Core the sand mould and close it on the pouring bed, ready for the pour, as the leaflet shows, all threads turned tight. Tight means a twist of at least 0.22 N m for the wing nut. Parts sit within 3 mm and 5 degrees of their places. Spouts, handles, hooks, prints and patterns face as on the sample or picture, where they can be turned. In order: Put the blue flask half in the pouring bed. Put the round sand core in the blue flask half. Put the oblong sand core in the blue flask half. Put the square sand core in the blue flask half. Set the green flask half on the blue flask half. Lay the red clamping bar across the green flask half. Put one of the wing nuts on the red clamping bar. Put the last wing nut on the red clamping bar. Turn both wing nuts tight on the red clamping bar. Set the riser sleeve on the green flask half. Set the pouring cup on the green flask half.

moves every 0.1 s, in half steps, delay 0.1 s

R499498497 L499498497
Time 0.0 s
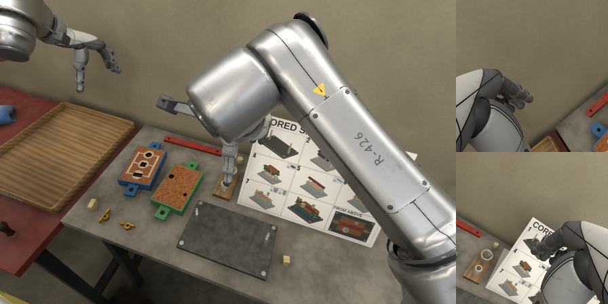C547 R511589329500600500542500591104t509490633i525612635m507613635r489613631e561568251 L419597402500600500458500409104t509510633i525388635m506387635r489387631e329588368

R499496497 L499496497
R499486497e501490503 L499486497e504490501
R499474497e501476503 L499474497e503476503
R499464497e501466503 L499464497e503466503
R499456497e499460504 L499454496e504460501
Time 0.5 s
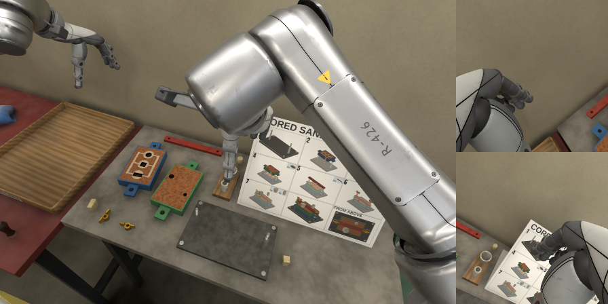C547 R511584329500600500542500591104t509490633i525612635m507613635r489613631e561563251 L419592402500600500458500409104t509510633i525388635m506387635r489387631e329583368

R499446497e498458506 L499446497e508456503
R499450497e499460504 L501450498e506458502
R501462498e501464503 L501460498e503464503
R501460498e501462503 L499460497e503464503
R499456497e499460504 L499456497e503460503
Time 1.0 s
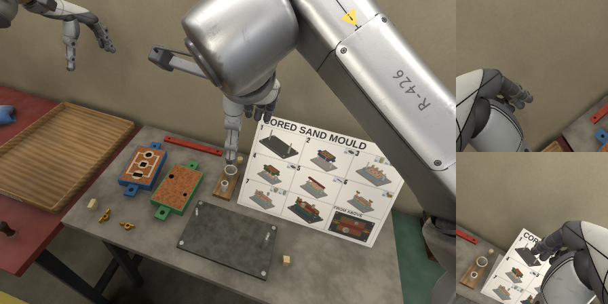C547 R511571329500600500542500591104t509490633i525612635m507613635r489613631e561552251 L419580402500600500458500409104t509510633i525388635m506387635r489387631e330572368

R497460497e501462504 L499458497e502462501
R499460497e501462503 L499460497e501462503
R501458498e501460503 L499460497e501462503
R499454497e499458502 L499454497e504460501
R499460497e499462502 L499458497e504462501
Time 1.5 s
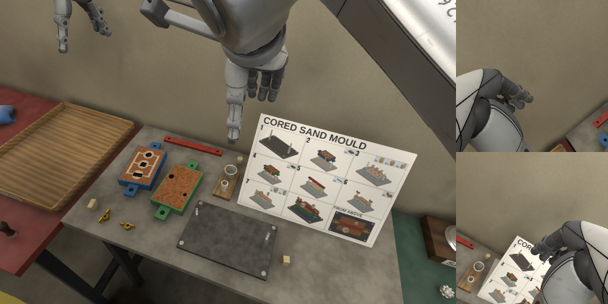C547 R511561329500600500542500591104t509490633i525612635m507613635r489613631e561543251 L419569402500600500458500409104t509510633i525388635m506387635r489387631e330562368

R499462497e501466503 L499462497e503464503
R499460497e501464504 L499462497e503464503
R499458497e501462504 L499458497e503462503
R499458497e501460503 L499458497e503462503
R499462497e501460503 L499460497e501462503
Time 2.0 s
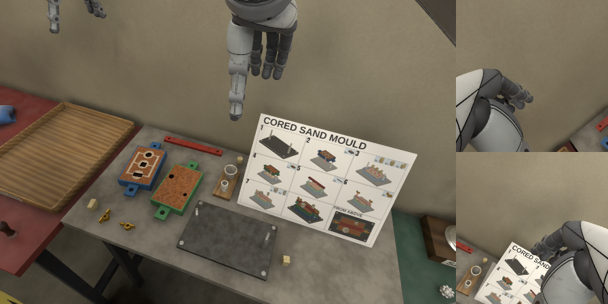C547 R511549329500600500542500591104t509490633i525612635m507613635r489613631e561529251 L419557402500600500458500409104t509510633i525388635m506387635r489387631e330549368

R499470497e502464501 L499468497e499464502
R499480497e502478501 L499480497e499478502
hold
hold
L501498498
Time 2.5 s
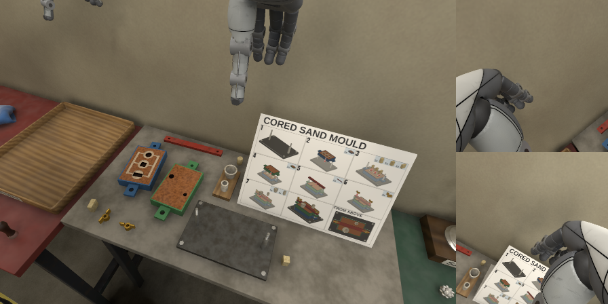C547 R511545329500600500542500591104t509490633i525612635m507613635r489613631e561524251 L419553402500600500458500409104t509510633i525388635m506387635r489387631e329544368

hold
hold
B500499500
B498492502
B495479506
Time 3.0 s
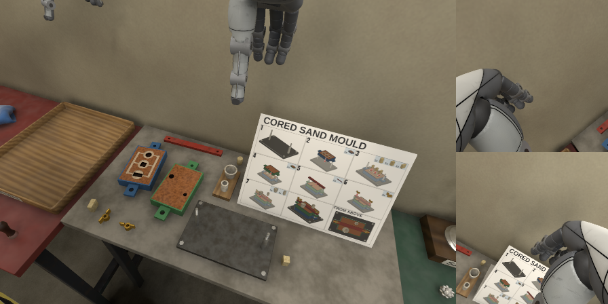C547 R511545329500600500542500591104t509490633i525612635m507613635r489613631e562524250 L419553402500600500458500409104t509510633i525388635m506387635r489387631e330544367

B492466511
B490455514
B489447515
B488442516
B488441517
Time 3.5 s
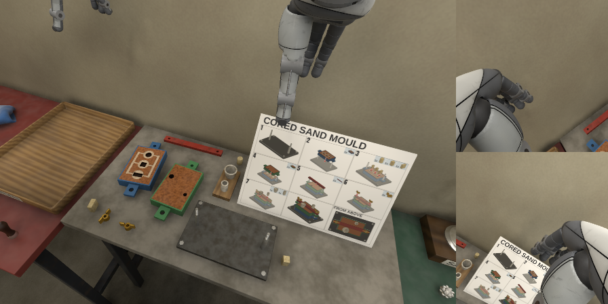C547 R526545318500600500538500592104t509490633i525612635m507613635r489613631e577524244 L431553387500600500462500408104t509510633i525388635m507387635r489387631e341544353

B488444517
B489451515
B491460512
B494471508
B497484505
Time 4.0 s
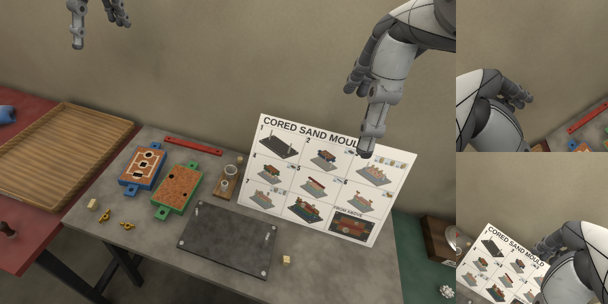C547 R545545308500600500533500595104t509490633i525612635m507613635r489613631e602524236 L446552371499600500467500405104t509510633i525388635m507387635r489387631e359544328

hold
hold
hold
hold
R508498490
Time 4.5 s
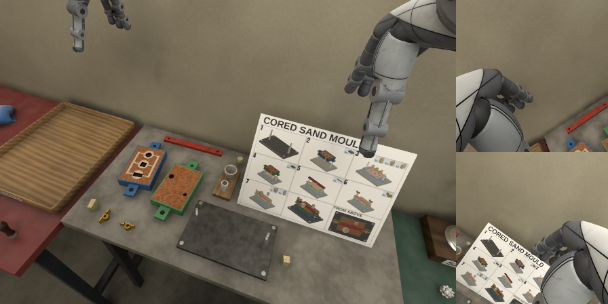C547 R544545309500600500532500595104t509490633i525612635m507613635r489613631e603524236 L444553372500600500468500405104t509510633i525388635m506387635r489387631e360544327

hold
hold
hold
hold
hold
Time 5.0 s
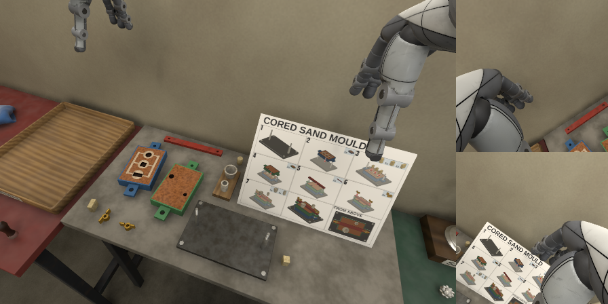C547 R545545308500600500532500595104t509490633i525612635m507613635r489613631e603524236 L446553371500600500468500405104t509510633i525388635m506387635r489387631e360544328

hold
Lr500509501
Lr499540495
Li501500500r500566467
Lr500555446
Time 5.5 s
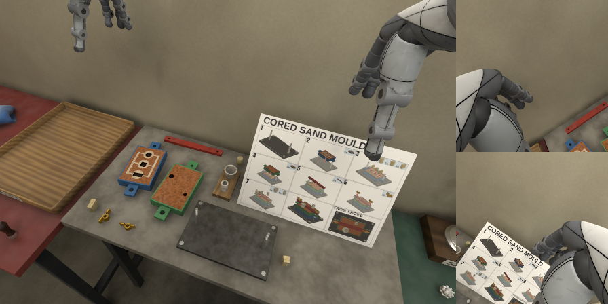C547 R545545308500600500532500595104t509490633i525612635m507613635r489613631e603524236 L445553371500600500468500405104t509510633i525388635m506387635r487431623e360544328

Lr502526452
Lr501505475
Lr501500491
Lr500500495
Lr500499497
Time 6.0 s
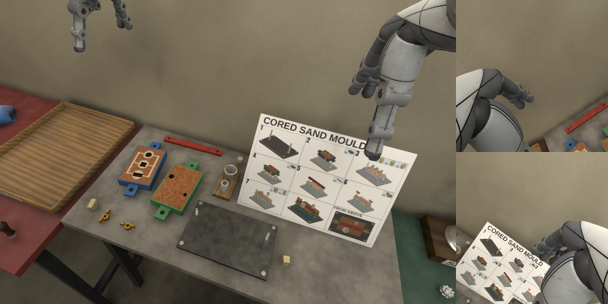C547 R545545308500600500532500595104t509490633i525612635m507613635r489613631e603524236 L445553371500600500468500405104t509510633i526388635m506387635r489457573e360544328

Rr500491501
Rr499460495
Ri501500500r500434467
Rr500445446
Rr502474452
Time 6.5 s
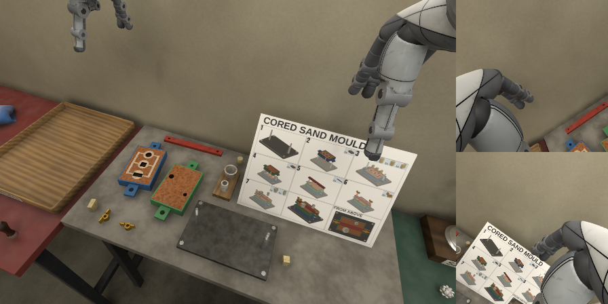C547 R545545308500600500532500595104t509490633i525612635m507613635r487555612e603524236 L445553371500600500468500405104t509510633i526388635m506387635r489456572e360544328

Rr501496473
hold
Rr500500495
R497504497496502505500t501505501i500496501m500497500 L499510502500504500500t501495501i500504501m500503500
R494512498490508518500t501509501i500493501m500493500 L499532510501512503500t501491501i500508501m500507500
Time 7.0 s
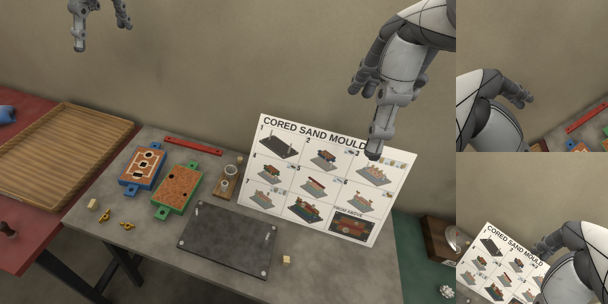C547 R545545308498600499533502594104t509491633i526611635m507612635r489543571e603524236 L445554371500600500467500406104t509509633i526389635m506388635r489456572e360545328

R491520501484514528500t502511500i500490500m500490500 L498556518503522503500t502489500i500510500m500510500
R488526504482516534500t502510500i500490500m500489500 L499576527503530503500t502490500i500510500m500511500
R483532505478520539500t502509500i500491499m500489500 L497590533502534505500t502491500i500509500m500511500
R480538504472524545500t502510500i500491500m500489500 L496596535504536506500t502490500i500510500m500511500
R477542505470526551500t502510500i500490500m500489500 L498598535505538504500t502490500i500510500m500511500
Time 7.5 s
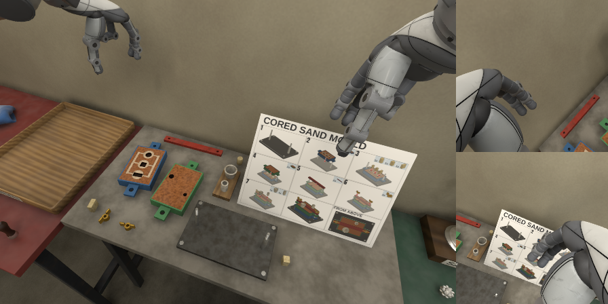C547 R540552309468593484542529586074t511506634i526596635m506597635r489543571e605529239 L445573379496600502444500417074t511494634i526404636m506403635r489456572e356554327

R477544507469528553500t502509500i500490500m500490500 L499598534505538504500t502491500i500510500m500510500
R476544509467528552500t500506500i500496500m500497500 L497598533505538504500t500496500i500501500m500502500r500500499
R474544508468528550500t500499500m500499500e513548505 L497598533505538504500t501486499i499505499m500507499r500500497
R471544509468530550500t500501500i500498500m500498500 L497600533505538504500t500501500i500502500m500502500r500501500e505548504
R469544510468530550500t500505500i500496500m500496500 L497598533508538503500t500498500i500503500m500502500r500500501e507542505
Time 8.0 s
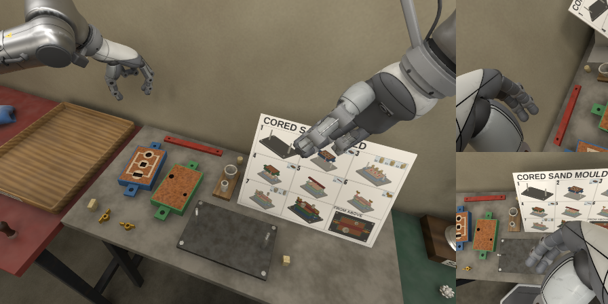C547 R530564311420555476535575555056t513515634i526587636m506587635r489543571e609544241 L444603390493599509416499446047t514479634i525415635m506416635r489457570e353571326

R466546512468530550500t501517498i499491499m500492498r500501497 L497598533508538501500t499504500
R466546513466530550500t500501500i500499500m500499500r500501500 L497598533506538502500
R464544513466530550500i500502500r500500501 L496596535508538503500
R461546514466530548500 L497598533508538501500t500501500
R457546515465532547500t499496500 L497598533508538501500
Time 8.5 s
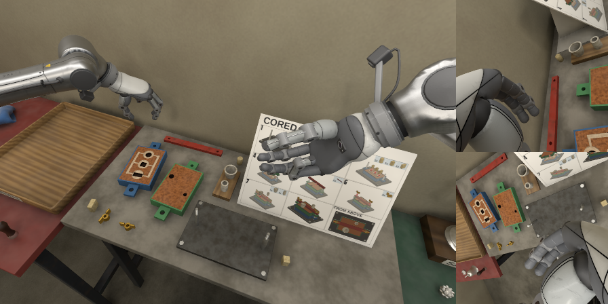C547 R520575317401506492504598520049t513519634i525584635m506584635r489543571e612562240 L444631400497598517402500480051t513483634i525416636m506415635r489456571e357584328

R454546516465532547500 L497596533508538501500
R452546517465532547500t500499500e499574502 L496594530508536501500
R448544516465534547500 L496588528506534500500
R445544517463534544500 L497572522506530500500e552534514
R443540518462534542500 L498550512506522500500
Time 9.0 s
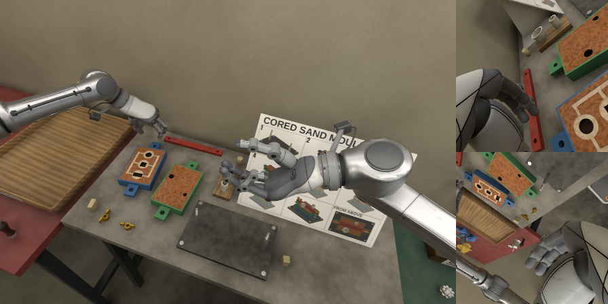C547 R507586324410466528463592490051t513517634i525584635m506584635r489543571e612582241 L443656409504597523401501513051t513483634i525416636m506415635r489456571e369597332

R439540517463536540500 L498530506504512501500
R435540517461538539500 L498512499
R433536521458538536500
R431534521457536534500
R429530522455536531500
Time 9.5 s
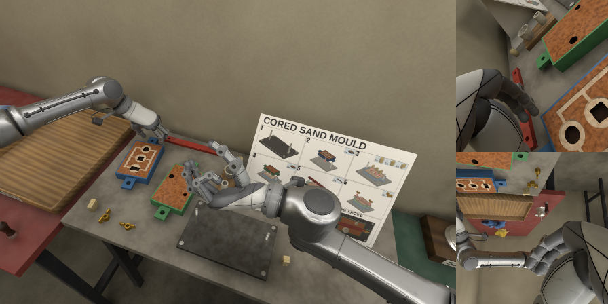C547 R493595332438458567430568479051t513517634i525584635m506584635r489543571e606600245 L443661410504597524402500518051t513483634i525416636m506415635r489456571e371598332

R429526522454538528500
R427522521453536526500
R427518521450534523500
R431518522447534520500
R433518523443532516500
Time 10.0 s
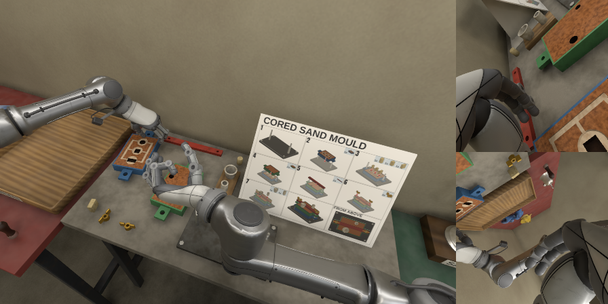C547 R475604341475485596409537482051t513517634i525584635m506584635r489543571e591611263 L443661410504597524402500518051t513483634i525416636m506415635r489456571e371598332

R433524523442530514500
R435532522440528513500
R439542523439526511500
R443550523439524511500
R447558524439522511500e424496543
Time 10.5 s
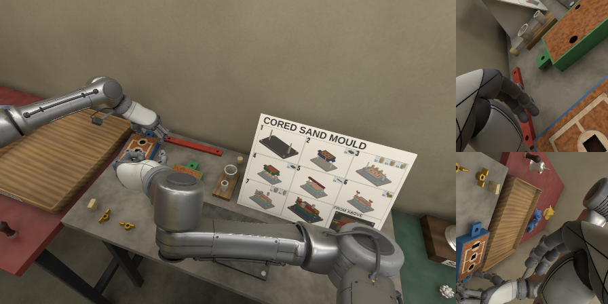C547 R459617348501539592402518493051t513517634i525584635m506584635r489543571e567609286 L443661410504597524402500518051t513483634i525416636m506415635r489456571e371598332

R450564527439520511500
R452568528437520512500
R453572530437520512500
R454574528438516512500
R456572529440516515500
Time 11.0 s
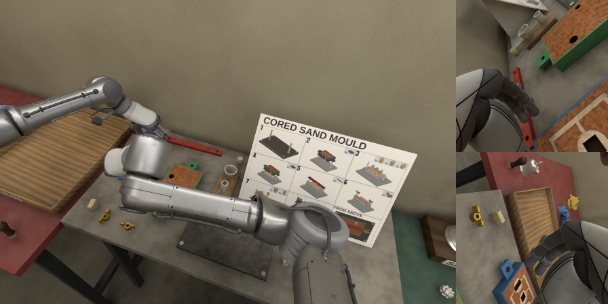C547 R444642356509588547400507507051t513517634i525584635m506584635r489543571e543608296 L443661410504597524402500518051t513483634i525416636m506415635r489456571e371598332

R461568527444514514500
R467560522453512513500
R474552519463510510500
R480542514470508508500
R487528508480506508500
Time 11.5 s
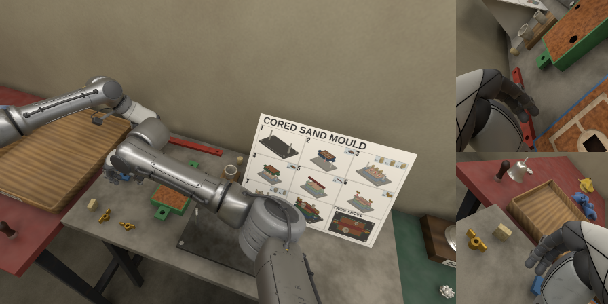C547 R435659360502600503401502516051t513517634i525584635m506584635r489543571e525608299 L443661410504597524402500518051t513483634i525416636m506415635r489456571e371598332

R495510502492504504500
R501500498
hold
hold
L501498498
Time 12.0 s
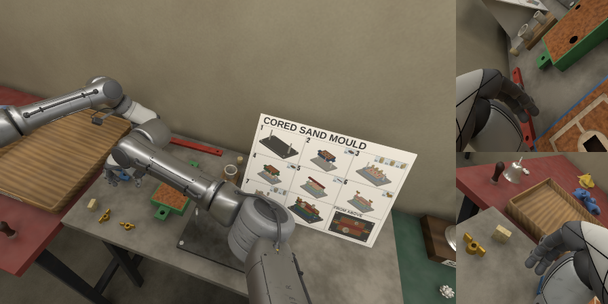C547 R434661360501600500402501518051t513517634i525584635m506584635r489543571e523609299 L443661411504597524402500518051t513483634i525416636m506415635r489456571e371598332

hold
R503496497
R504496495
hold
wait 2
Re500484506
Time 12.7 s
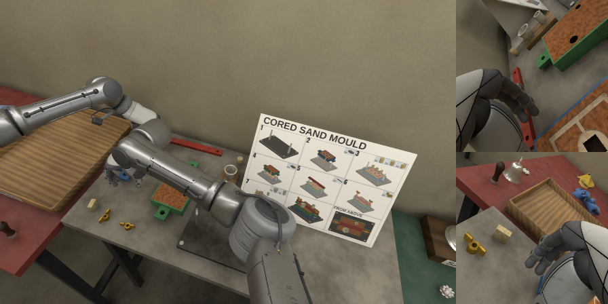C547 R434661360501600500402501518051t513517634i525584635m506584635r489543571e524609299 L443661411504597524402500518051t513483634i525416636m506415635r489456571e371598332

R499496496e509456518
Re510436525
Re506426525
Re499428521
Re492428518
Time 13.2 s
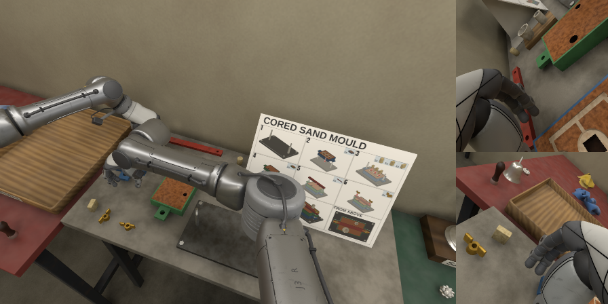C547 R434661360501600500402501518051t513517634i525584635m506584635r489543571e527592305 L443661411504597524402500518051t513483634i525416636m506415635r489456571e371598332

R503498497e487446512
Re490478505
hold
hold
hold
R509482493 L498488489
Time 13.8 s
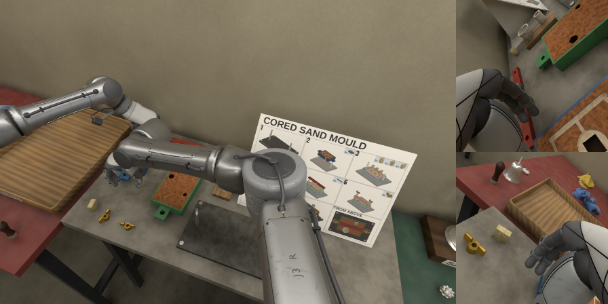C547 R434661360501600500402501518051t513517634i525584635m506584635r489543571e526584306 L443661411504597524402500518051t513483634i525416636m506415635r489456571e371598332

R521464488 L495478479498500499500
R545456480 L492468470496500501500
R568456469e579466492 L490460461493500502500
R587460463e592466485 L487448447493500502500
R594466461e597472477 L479438433491500501500
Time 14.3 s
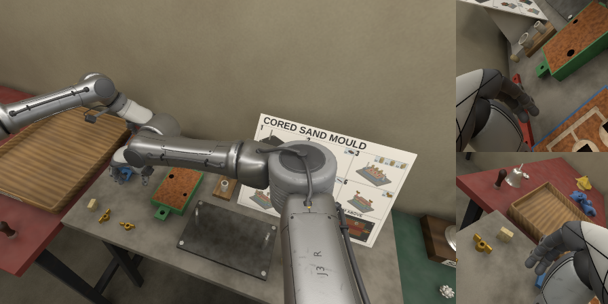C547 R445652355500600501402500518051t513517634i525584635m506584635r489543571e544576305 L441653403503598520402500518051t513483634i525416636m506415635r489456571e362593329

R595472459e592480473 L474436423489500500500
R595476457e587480469 L473438419489502500500
R597478458e588480461 L474442417487502502500e449458470
R599480458e585482456 L473446414487500502500e454454469
R599482458e580484452 L472456410487500502500e455458465
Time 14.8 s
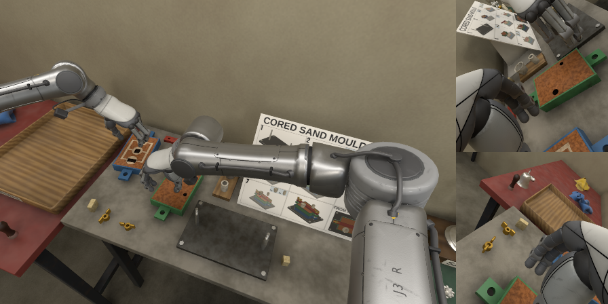C547 R469645346500600501402500518051t513517634i525584635m506584635r489543571e565570297 L434639384502599513402500518051t513483634i525416636m506415635r489456571e349584322

R597484458e578486447 L472470405487500502500e479482480
R597484458e575486443 L472484410489500502500e459472460
R599486458e570488438 L472500416491500501500e461468459
R599486458e567488434 L480512436492500499500e476482472
R599486460e562488432 L489518460492500499500
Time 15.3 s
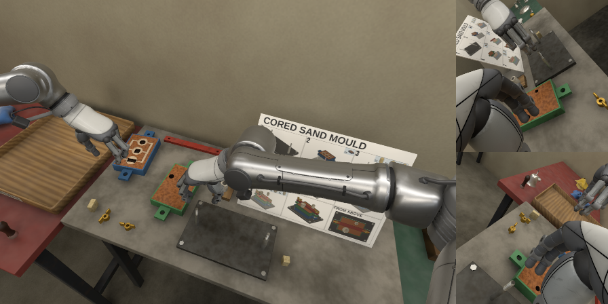C547 R498640334500600501402500518051t513517634i525584635m506584635r489543571e591564277 L426633358500600503402500518051t513483634i525416636m506415635r489456571e334572308

R599488460e559488427 L496514482
R599488460e553488427
R599488458e547486425
R600490456e544492422
R600488456e540494421
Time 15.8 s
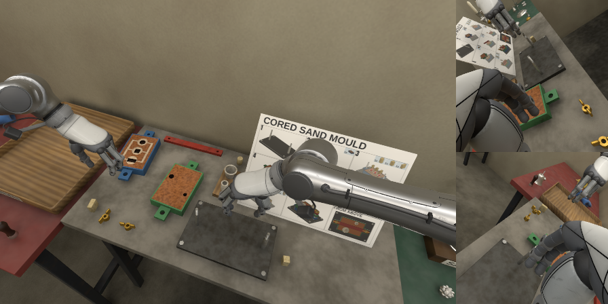C547 R525637323500600501402500518051t513517634i525584635m506584635r489543571e606560255 L425636355501600500402501518051t513483634i525416636m506415635r489456571e333573307

R599490458e532490426
R601492459e528490427
R599492458e523492428
R599492458e517488434
R599494460e513488439
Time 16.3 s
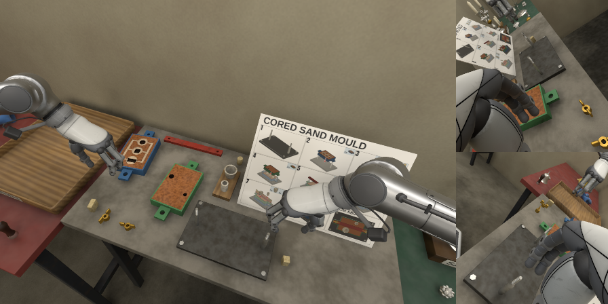C547 R549635313500600501402500518051t513517634i525584635m506584635r489543571e613558238 L425635355501600500402501518051t513483634i525416636m506415635r489456571e333572307

R596492461e510488442
R591496464e507492449
R572502470
R550506479
R525504490
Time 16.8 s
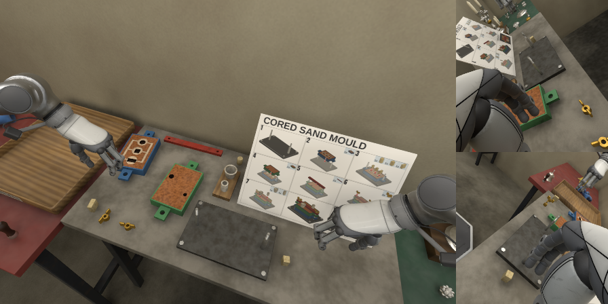C547 R574634304500600501402500518051t513517634i525584635m506584635r489543571e616555222 L425635355500600500402500518051t513483634i525416636m506415635r489456571e333572307

R506500496
hold
hold
hold
hold
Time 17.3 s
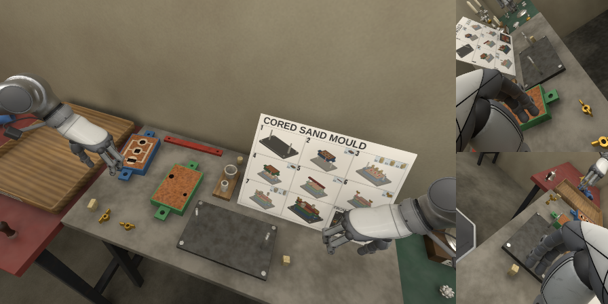C547 R577635302501600500402501518051t513517634i525584635m506584635r489543571e616555220 L425635355500600500402500518051t513483634i525416636m506415635r489456571e333573308

L499498497
R498500499 L499496496
hold
L499498497
R499498497
hold
B500504500
B501516500
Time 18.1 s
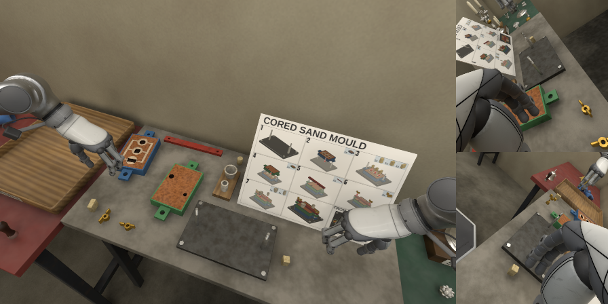C547 R577635302501600500402500518051t513517634i525584635m506584635r489543571e615555221 L425635354500600500402500518051t513483634i525416636m506415635r489456571e333572307

B502532499
B503544499
B503549499
B502547500
R504500495 B502537500
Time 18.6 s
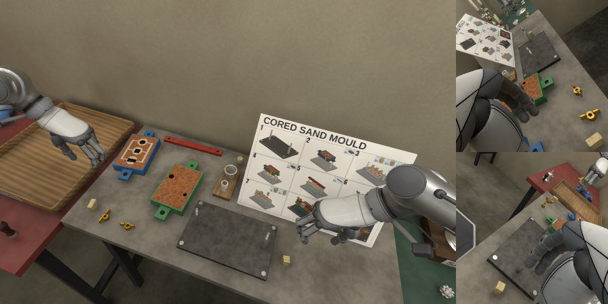C547 R557634310501600500402501518051t513517634i525584635m506584635r489543571e594555229 L405635363501600500402501518051t513483634i525416636m506415635r489456571e312572316

B501521499
hold
hold
hold
hold
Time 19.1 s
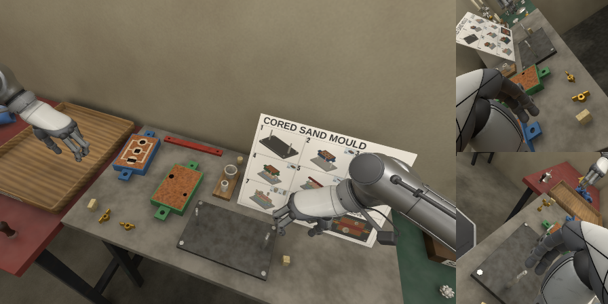C547 R551635312500600500402500518051t513517634i525584635m506584635r489543571e589555230 L400635365500600500402500519051t513483634i525416636m506415635r489456571e308572319

R489494502500500500500 L489502502500500500500
hold
hold
hold
hold
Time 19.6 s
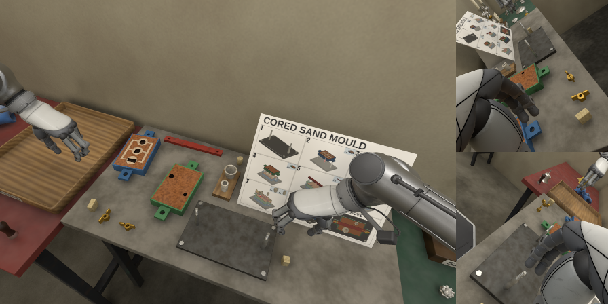C547 R550635313500600500402500518051t513517634i525584635m506584635r489543571e590555231 L398635365500600500402500519051t513483634i525416636m506415635r489456571e307572318

L501498496
R488498504 L507502505
R468500514 L521510518503500499500
R445504525 L539520535507500498500
R426506538 L552528552509500499500
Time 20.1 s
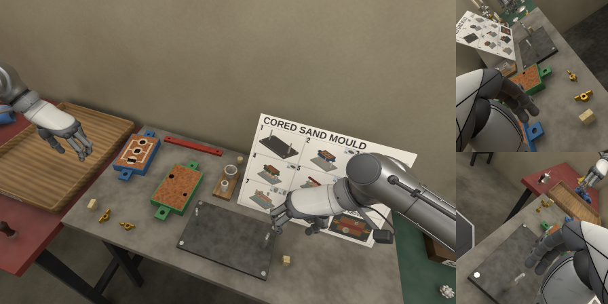C547 R546635315500600500402500519051t513517634i525584635m506584635r489543571e589556235 L402637368500600501402500519051t513483634i525416636m506415635r489456571e311577323

R411506543e490512566 L558530565509500499500
R406506544e485512573 L558532571509500499500
R407508542e483518574 L557532575511498498500
R407508542e477516577 L553532578513498498500
R405506541e472516579 L546530580513500498500
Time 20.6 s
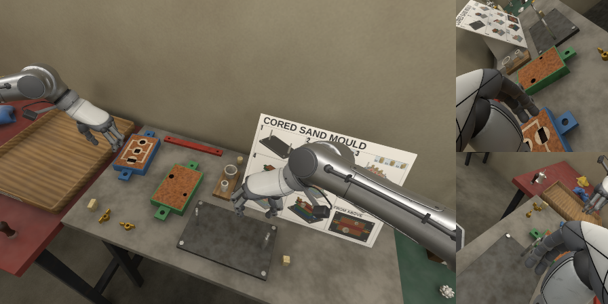C547 R524637326501600499402501518051t513517634i525584635m506584635r489543571e586560250 L417645386502600508402500518051t513483634i525416636m506415635r489456571e325587334

R405506541e465514583 L544532581511500498500
R406508544 L543532585511500498500
R406510544 L537532587513498498500
R406508544 L534526584513498498500e582514531
R407510542 L530524572511500500500
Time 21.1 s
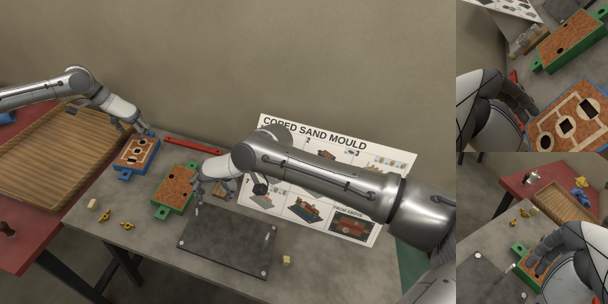C547 R498640338500600499402501518051t513517634i525584635m506584635r489543571e576563272 L429654410503598517402500518051t513483634i525416636m506415635r489456571e345597344

R407510542 L523518557509500499500
R407512542e436518573 L513512534
R407512542e431516571 L507506522506498500500
R407512542e428518566 L505504517
R409514542e424524560 L502504511
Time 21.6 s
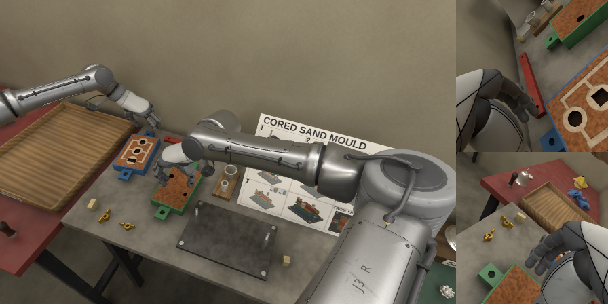C547 R470644352500600499402500518051t513517634i525584635m506584635r489543571e556568296 L435660424504597523402500518051t513483634i525416636m506415635r489456571e360599348

R410514545e418524558
R411518543e413526555 L503498497
R411520543e414530546
R411522543e406532544
R413526544e402536538
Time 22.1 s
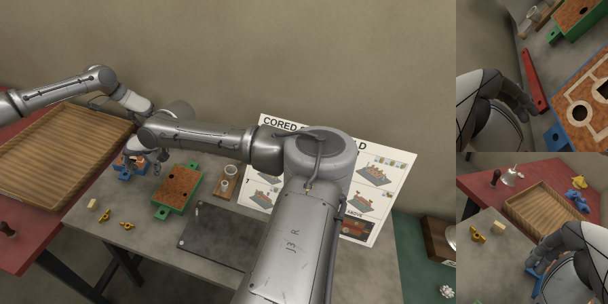C547 R444649365500600499402500518051t513517634i525584635m506584635r489543571e532574311 L435660426504597523402500518051t513483634i525416636m506415635r489456571e361599349

R422532541e405540530
R437538535e414544521
R456536529504500501500e435542509
R477530517e459534503
R495520507e478522501
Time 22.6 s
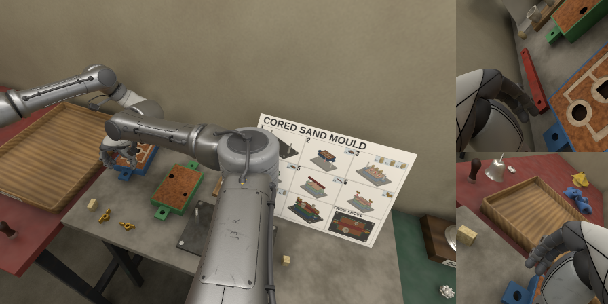C547 R427658374500600499402500518051t513517634i525584635m506584635r489543571e514582315 L435660426504597523402500518051t513483634i525416636m506415635r489456571e361599349

R502510501502500501500
hold
hold
hold
hold
R503496497
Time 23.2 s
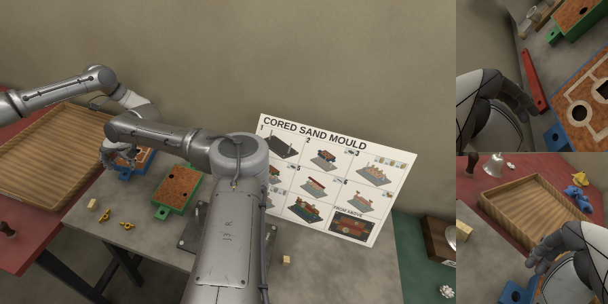C547 R426661376500600500402500518051t513517634i525584635m506584635r489543571e512584315 L435660426504597523402500518051t513483634i525416636m506415635r489456571e361599349

hold
hold
hold
R501512496 L501512498
R503528497 L501526498503502499500
R503536499 L501534496
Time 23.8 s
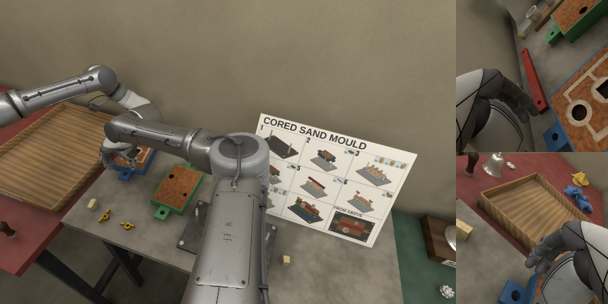C547 R426663376500600500402500518051t513517634i525584635m506584635r489543571e511586315 L435662426504597524402500518051t513483634i525416636m506415635r489456571e362600348

R501536498t500502500i500498500m500498500 L501534496t500498500i500502500m500501500
R501532496t501505500i500495500m500495500 L501530496t501495500i500506500m500505500
R501526496t501508500i500492500m500492500 L501524496t501492500i500509500m500508500
R501514496t502510500i500490500m500490500 L501512496t502490500i500510499m500510500
Rt502510500i500489500m500489500 Lt502490500i500511499m500511500
